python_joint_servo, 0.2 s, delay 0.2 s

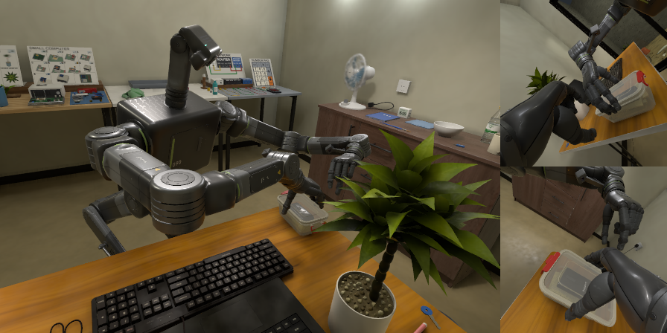R joints 106 14 -94 97 79 -45 28, 483 142 58, -7 14 -99, 46 88 9, 96, tips 16 -14 122, 21 105 124, 3 100 126, -13 101 122, -28 93 108. L joints 66 48 -33 76 133 -84 -84, 554 223 113, 13 -64 -75, 18 76 -62, 38, tips 15 -10 124, 15 -83 126, 6 -44 75, -10 -40 66, -22 -39 60. Torso joints 129. Base. Camera 738 -559 535, -49 75 -43, 82 57 6
right.servo_j([1.855, 0.245, -1.636, 1.701, 1.384, -0.783, 0.491])
right.gripper.move(0.096)
right.move_thumb(0.016, -0.014, 0.122)
right.move_index(0.021, 0.105, 0.124)
right.move_middle(0.003, 0.100, 0.126)
right.move_ring(-0.013, 0.101, 0.122)
right.move_little(-0.028, 0.093, 0.108)
left.servo_j([1.150, 0.844, -0.572, 1.330, 2.317, -1.474, -1.468])
left.gripper.move(0.038)
left.move_thumb(0.015, -0.010, 0.124)
left.move_index(0.015, -0.083, 0.126)
left.move_middle(0.006, -0.044, 0.075)
left.move_ring(-0.010, -0.040, 0.066)
left.move_little(-0.022, -0.039, 0.060)
torso.move(0.129)
base.move(0.000, 0.000, 0.000)

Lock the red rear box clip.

right.servo_j([1.854, 0.244, -1.636, 1.699, 1.388, -0.784, 0.489])
right.gripper.move(0.087)
right.move_thumb(0.013, 0.017, 0.127)
right.move_index(0.021, 0.095, 0.127)
right.move_middle(0.004, 0.084, 0.126)
right.move_ring(-0.011, 0.096, 0.123)
right.move_little(-0.028, 0.092, 0.109)
left.servo_j([1.272, 0.824, -0.701, 1.373, 2.138, -1.344, -1.118])
left.move_thumb(0.015, -0.011, 0.124)
left.move_little(-0.021, -0.039, 0.060)
